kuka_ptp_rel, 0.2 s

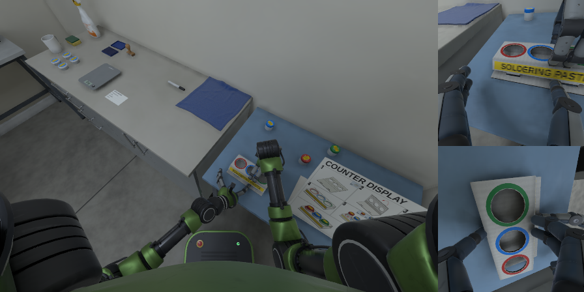R joints -7 -5 112 -16 -89 -137, 423 -181 30, -22 17 -96, -76 59 28, 67, tips 0 -44 140, 12 40 141, -12 40 141. L joints -47 -23 106 35 -26 61, 395 -68 30, 84 -28 -46, -39 -90 -18, 126, tips 0 76 145, 12 -74 147, -12 -74 147. Torso joints 689. Base. Camera 99 0 830, 51 0 -86, 0 -100 0

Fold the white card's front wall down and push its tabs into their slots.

R: GRIP(51.7)
L: PTP_REL {A1 -0.09, A2 0.43, A3 -2.18, A4 2.03, A5 1.46, A6 -2.23}
